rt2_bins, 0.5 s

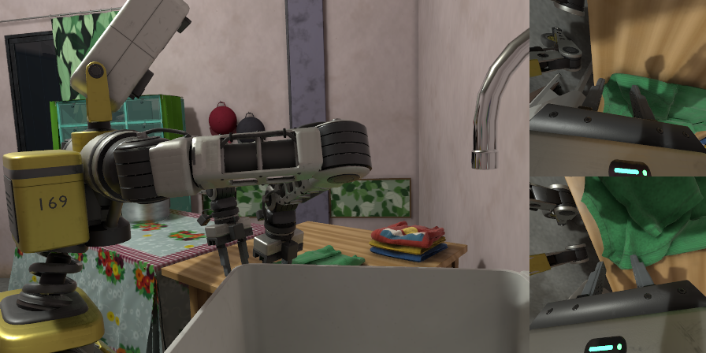R 370 -109 41, 4 22 -97, 99 9 6, 44. L 352 34 41, 7 -17 -98, 99 9 5, 45. Base. Camera -187 -873 400, 57 81 -12, 81 -58 -5

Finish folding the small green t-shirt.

0 128 128 114 128 128 128 152 127 127 114 128 128 128 150 128 128 128
